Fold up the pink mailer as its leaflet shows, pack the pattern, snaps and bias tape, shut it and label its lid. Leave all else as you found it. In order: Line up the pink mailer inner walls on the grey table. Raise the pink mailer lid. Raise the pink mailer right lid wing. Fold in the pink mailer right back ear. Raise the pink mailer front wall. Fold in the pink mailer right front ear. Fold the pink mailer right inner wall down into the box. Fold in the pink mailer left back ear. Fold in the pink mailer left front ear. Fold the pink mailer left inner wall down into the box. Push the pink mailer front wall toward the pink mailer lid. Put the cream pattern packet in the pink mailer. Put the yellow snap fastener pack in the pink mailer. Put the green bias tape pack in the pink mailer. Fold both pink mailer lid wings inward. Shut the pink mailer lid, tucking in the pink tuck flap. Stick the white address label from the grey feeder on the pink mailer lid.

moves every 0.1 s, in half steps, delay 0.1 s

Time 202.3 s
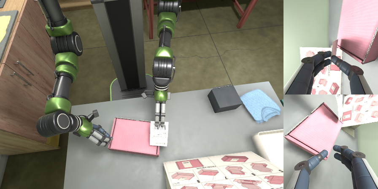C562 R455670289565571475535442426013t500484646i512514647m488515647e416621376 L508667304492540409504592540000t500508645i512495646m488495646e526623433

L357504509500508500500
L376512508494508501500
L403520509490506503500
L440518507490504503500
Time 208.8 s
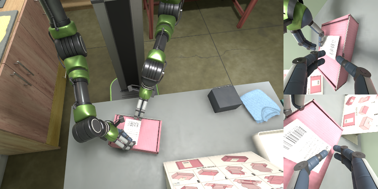C562 R478682287566571474534442426014t500484645i512514647m488515647e423619369 L489678317467562429503576565027t500522645i512479647m488478647e527624428

L549496475525520534500
L549496475525520534500
L548498464523518533500
L546502442521516529500
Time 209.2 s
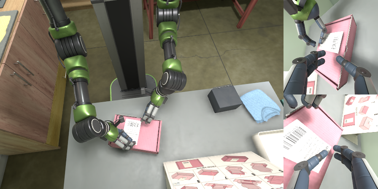C562 R478682287566571474534442426014t500484646i512514647m488515647e423619369 L497677313447563442497566575027t500522645i512479647m488478647e524625418

L540506418517512521500
L532512399510508513500
Rt500487504 L522520401
L512526431
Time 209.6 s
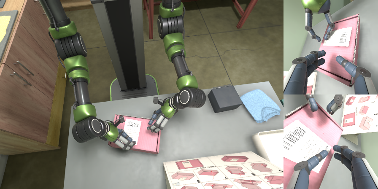C562 R478682287566571474534442426014t500483646i512514647m488515647e423619369 L503678302435559453494558581027t500522645i512479647m488478647e526623398

R500514510 L507528465
R503512532
R506512555
R507508576t500485504 L499504502t500502501
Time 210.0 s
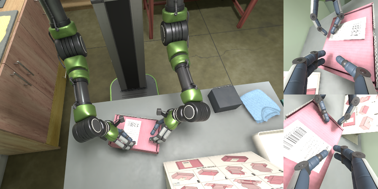C562 R478682287566571474534442426013t500485646i512514647m488515647e423619371 L505682293434559454494557582026t500521645i512479647m488478647e528621388

R508506584
R509506587t500484504 Lt500503501
R516506578 Lt500504501
R533506555
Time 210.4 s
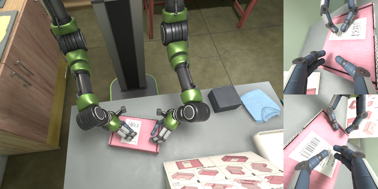C562 R480682299565571474534441426013t500484646i512514647m488515647e421622381 L505682293434559454494557582024t500520645i512479647m488478647e528621388

R543506523 Lt500505502
R540506488 Lt500506502
R524506458t500487502
R507506438t500489502
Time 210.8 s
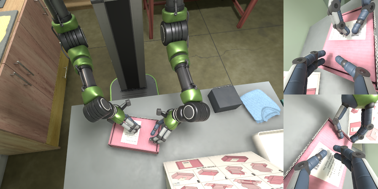C562 R485682304565571474534442426016t500481647i512514647m488515647e421623385 L505682293434559454494557582025t500520645i512479647m488478647e528621388

R496508426 L499504502t500506502
R489508422t500492502 Lt500507502
R487508422t500493502
R484508422t500494501 Lt500507501
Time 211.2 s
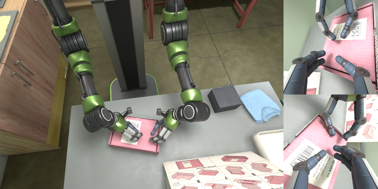C562 R486681294566571475534442426018t500480647i512514647m488515647e424620375 L505682293434559454494558582025t500521645i512479647m488478647e528621387

R477508432499500502500t500495501
R458508456 Lt500508501
R441506482t500495502
R426506501
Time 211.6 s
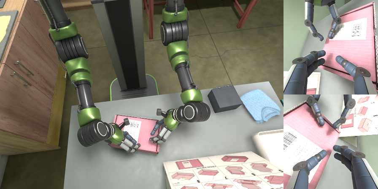C562 R483681283566571475534442426016t500482646i512514647m488515647e426617365 L505682293434559454494557582026t500522645i512479647m488478647e528621387

R428506518t500495502
R448506538 Lt500508502
R472506557
R492506570
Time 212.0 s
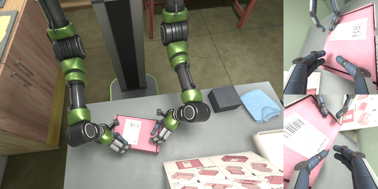C562 R473682284566571474534442426014t500484646i512514647m488515647e422619368 L505682293434559454494557582026t500522645i512479647m488478647e528621387

R503506578
R508506582
R511506581
R511506581
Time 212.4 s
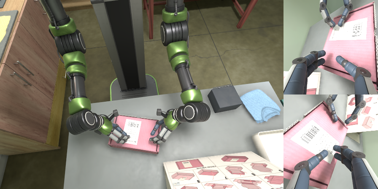C562 R472682295565571474534442426013t500484646i512514647m488515647e420622380 L505682293434559454494557582026t500522645i512479647m488478647e528621387

R510506573 Lt500509502
R507504550
R504504528t500493501
hold
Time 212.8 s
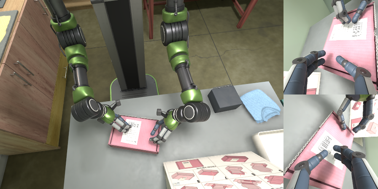C562 R473682306565571474534442426013t500484646i512514647m488515647e417624390 L505682293434559454494557582027t500522645i512479647m488478647e528621387

Rt500493501
hold
R499502504t500493502
R500502513 Lt500509503
R502504524500502500500
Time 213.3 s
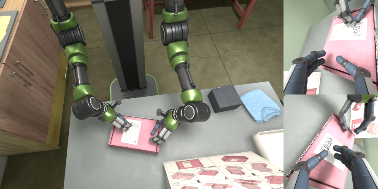C562 R474682307565571474534442426014t500484645i512514647m488515647e417624390 L505682293434559454494557582027t500522645i512479647m488478647e528621387

R508504529
R517504528 Lt500509502
R528504519
R540504508t500493503
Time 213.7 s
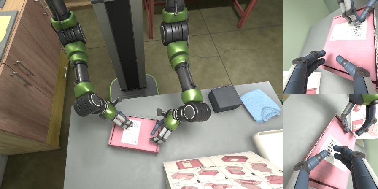C562 R475682310565571473533442426014t500484645i512514647m488515647e417624393 L505682293434559454494557582027t500522646i512479647m488478647e528621387

R546504500
R548504494
R549504492
R549506492
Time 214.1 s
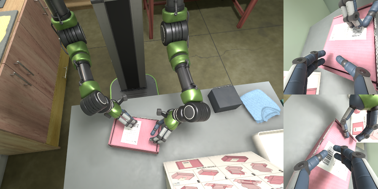C562 R481682311565571474534442426014t500484646i512514647m488515647e418624392 L505682293434559454494557582027t500522646i512479647m488478647e528621387

R539504495 Lt500510501
hold
R510504500
hold
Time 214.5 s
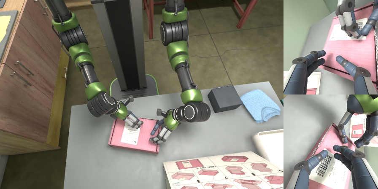C562 R487682310565571474534442426014t500484646i512514647m488515647e420624389 L505682293434559454494557582027t500523645i512479647m488478647e528621387

hold
R497480500t500487501i500507500m500506500 L499492504t500517501i500493500m500493500
R484458501499500502500t500476500i500515500m500514500 L501476506t500524500i500488500m500489500
R449446501495500504500t500471499i500518500m500517500 L514460508497504498500t500525500
R412446503489498504500t500486499i500513500 L529452512492508494500t500520500
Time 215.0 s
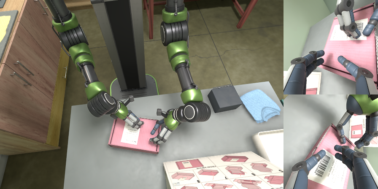C562 R487680309565571474534442426029t500473647i512520647m488520647e420624389 L505680293434559454494557582040t500530646i512474647m488474647e528621388

R382454506485496506500t500500499 L546450512484512491500t500508500
R370460506484494505500t500507500 L557454514481516488500t500492500
R367462506484494508500t500507500 L566460513480518487500t500487500
R368464505484496508500 L570462513480520487500t500488500
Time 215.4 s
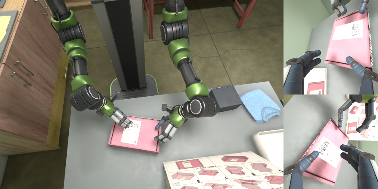C562 R471672310564571470537438430053t500462646i512532647m488532647e416625396 L511673294434559454501562578062t500547646i512467647m488468647e529622390

R369464503484496508500 L572462512480520487500t500493500
R374466504485496506500 L567464514480518487500
R408476502488498506500 L548474509
hold
